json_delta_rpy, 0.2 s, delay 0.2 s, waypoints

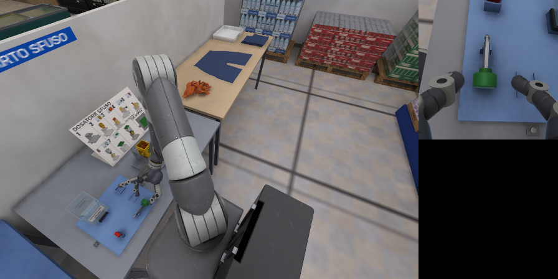R 412 6 66, 1 68 -74, 99 9 9, 61, tips 0 -43 176, 30 125 157, 0 41 178, -30 122 159. Camera -21 93 908, 32 -53 -79, -85 -52 0

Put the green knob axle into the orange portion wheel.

{"arm": {"position": {"x": 0.5, "y": 4.9, "z": -12.1}, "grip": 0.34, "thumb": {"thumb_x": 0.0, "thumb_y": 5.0, "thumb_z": 0.0}, "index": {"index_x": 0.0, "index_y": 0.1, "index_z": -0.1}, "middle": {"middle_x": 0.0, "middle_y": -5.0, "middle_z": 0.0}, "ring": {"ring_x": 0.0, "ring_y": 2.0, "ring_z": -2.0}}}
